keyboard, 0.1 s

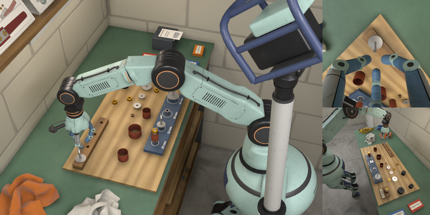R -299 1146 1015, 2 100 0, -2 0 100, 23, tips 0 -19 147, 17 10 146, -17 10 147. Base. Camera 1268, 0 69 72, 100 0 0

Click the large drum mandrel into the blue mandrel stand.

> a4 s4
